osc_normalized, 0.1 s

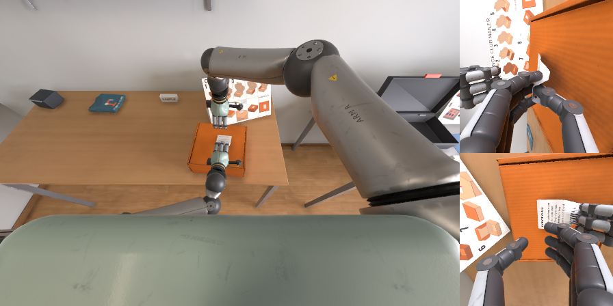R 620 43 1050, 5 0 -100, -100 8 -5, 25, tips 0 -22 145, 23 21 146, 0 21 146, -23 21 147. L 520 37 984, 92 -8 -38, -37 3 -93, 0, tips 0 5 144, 23 0 144, 0 -8 147, -23 -3 146. Base. Head 0 60. Camera 121 1 1623, 49 0 -87, 0 -100 0

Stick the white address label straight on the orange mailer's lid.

[0.005, -0.019, -0.056, 0.000, -0.011, -0.013, 0.71, 0.000, 0.034, -0.006, 0.000, -0.018, -0.003, 0.000, -0.018, -0.002, 0.000, -0.020, -0.006, 0.000, 0.000, 0.000, 0.000, 0.000, 0.000, 1.00, 0.000, 0.000, 0.000, 0.000, 0.000, 0.000, 0.000, 0.000, 0.000, 0.000, 0.000, 0.000, 0.000, 0.000, 0.000, 0.000, 0.000]
